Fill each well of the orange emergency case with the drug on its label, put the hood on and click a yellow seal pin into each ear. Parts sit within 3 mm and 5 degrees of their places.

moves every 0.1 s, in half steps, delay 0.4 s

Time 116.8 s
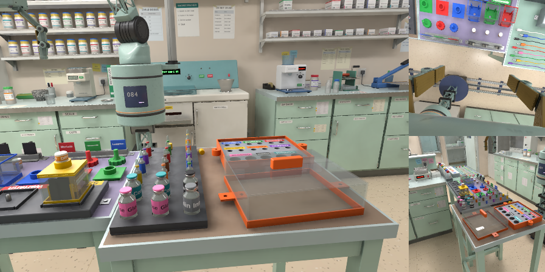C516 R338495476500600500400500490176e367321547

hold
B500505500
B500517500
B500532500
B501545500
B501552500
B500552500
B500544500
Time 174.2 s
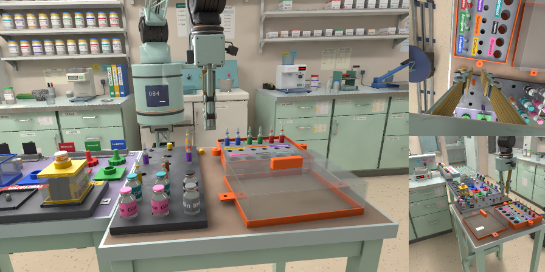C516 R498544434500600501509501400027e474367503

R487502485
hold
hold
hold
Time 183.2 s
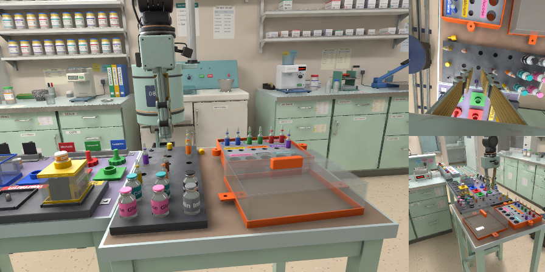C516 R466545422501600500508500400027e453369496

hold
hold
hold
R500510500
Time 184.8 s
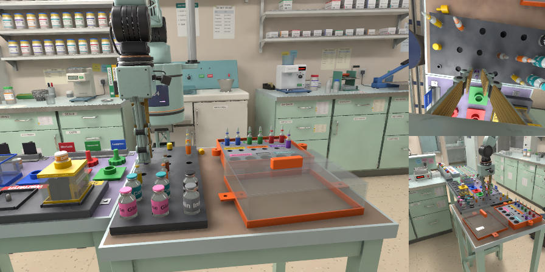C516 R456563420500600500508500400027e447382487

hold
hold
hold
hold
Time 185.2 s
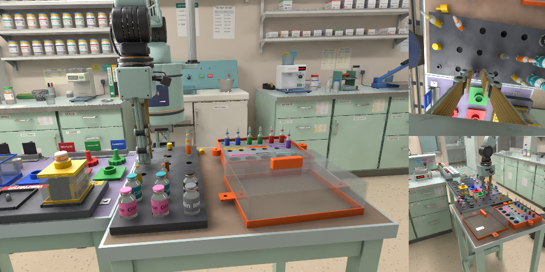C516 R456563420500600500508500400026e447382487

R500498500
R500488500
R500474500
R504458501
R514450504
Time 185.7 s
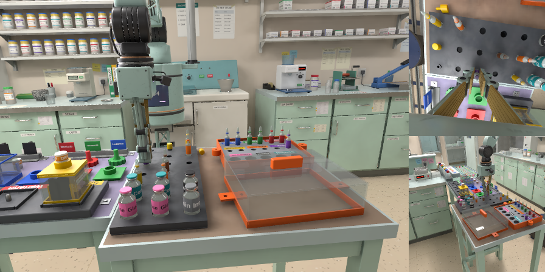C516 R456563420500600500508500400014e447382487

R544456511
R573468516
R595484522
R607492526
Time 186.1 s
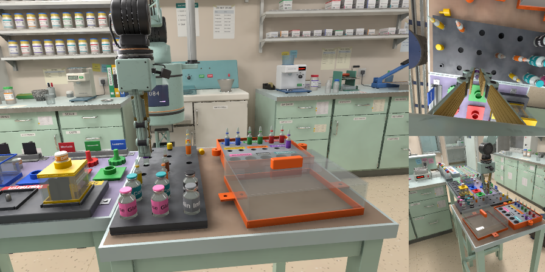C516 R456557420500600500508500400014e447378489

R612496527
R611500525
R609502526
R609502526
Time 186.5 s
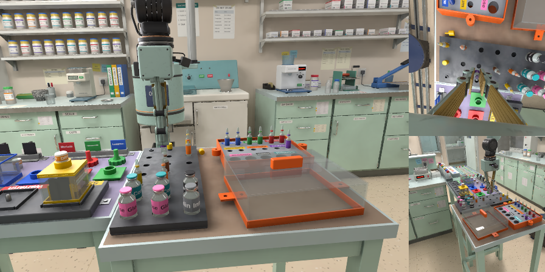C516 R471551424499600500508500400014e456373494

R609500526
R611500525
R609500526
R610500527
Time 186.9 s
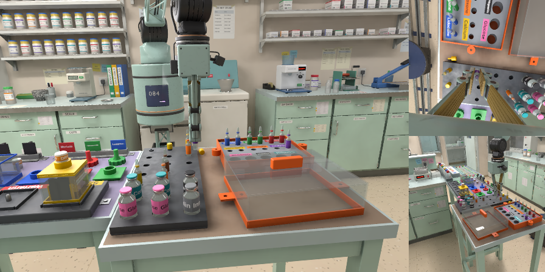C516 R497551429499600500508500400014e475373499

R609502526
R611502525
R611502525
R609502526
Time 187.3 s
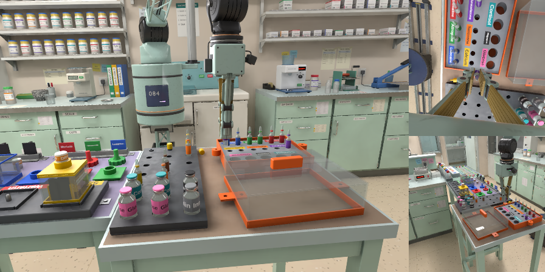C516 R520551434499600500508500400014e489375503

R600508524
R587514522
R561518514
R533518506
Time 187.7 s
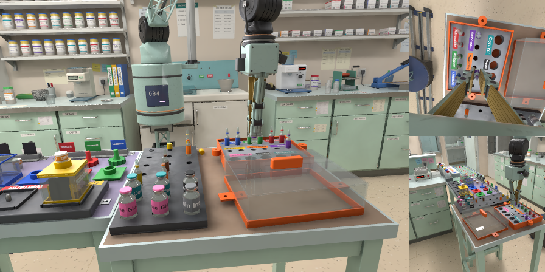C516 R540551439499600500508500400014e499378506

R511514503
hold
hold
hold
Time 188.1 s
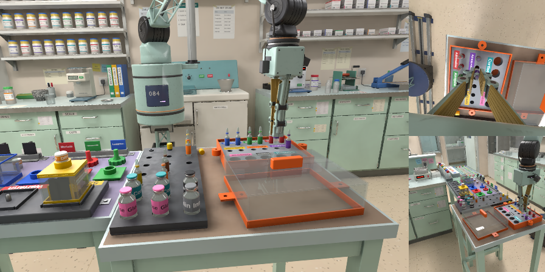C516 R556554442498600500508500400014e510383510

R498510501
R497518499
R499528498
R499530498
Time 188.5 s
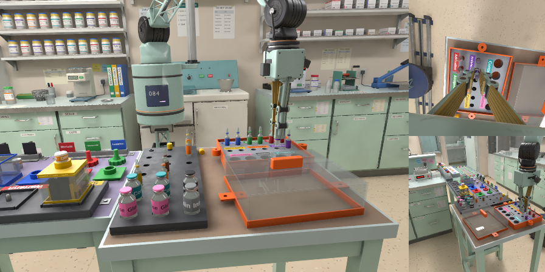C516 R556555442500600500508500400014e511384510

R500528500
R500522500
R500512500
R500504500
